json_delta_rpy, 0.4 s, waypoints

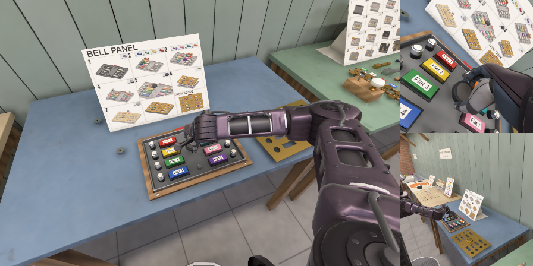R 499 -147 51, 0 -1 -100, 100 0 0, 40, tips 13 13 104, 20 66 105, 4 66 105, -8 35 47, -18 35 43. Base. Camera 124 -31 565, 61 -24 -76, -36 -93 0

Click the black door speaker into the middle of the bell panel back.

{"arm": {"position": {"x": 0.4, "y": 0.4, "z": -16.4}, "rotation": {"roll": -0.1, "pitch": -0.4, "yaw": 0.0}, "grip": 0.31, "thumb": {"thumb_x": 3.4, "thumb_y": 32.8, "thumb_z": -10.0}, "index": {"index_x": -1.8, "index_y": -17.7, "index_z": -3.9}, "middle": {"middle_x": 0.0, "middle_y": -17.4, "middle_z": -5.1}, "ring": {"ring_x": -0.1, "ring_y": -0.8, "ring_z": 0.6}, "little": {"little_x": 0.2, "little_y": 0.1, "little_z": 0.1}}}
